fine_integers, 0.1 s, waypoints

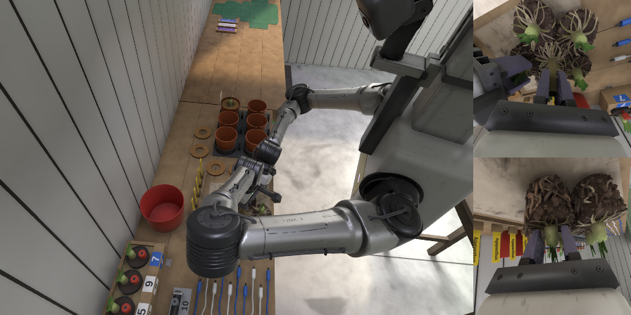R 395 95 95, 14 58 -80, -97 24 0, 32. L 383 160 144, 0 0 -100, 17 99 0, 13. Base. Camera 243 640 956, 23 -61 -76, -91 -41 6
39497,9514,9523,-15948,20332,5310,3195,38292,16047,14429,-2619,-31269,8,1311,0,0,0

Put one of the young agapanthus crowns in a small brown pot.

39494,9442,9593,-15940,20299,5269,2895,38406,16087,15011,-2379,-31289,72,0,9,-25,1
